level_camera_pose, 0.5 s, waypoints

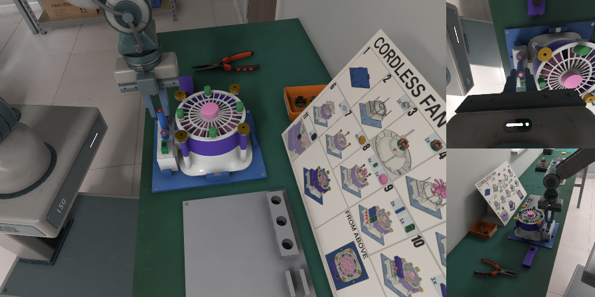R -156 427 450, 0 100 -1, 99 0 12, 17. Camera 542, -4 78 62, 100 5 0
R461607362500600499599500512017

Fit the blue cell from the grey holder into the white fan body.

R461615363500600500599500512000
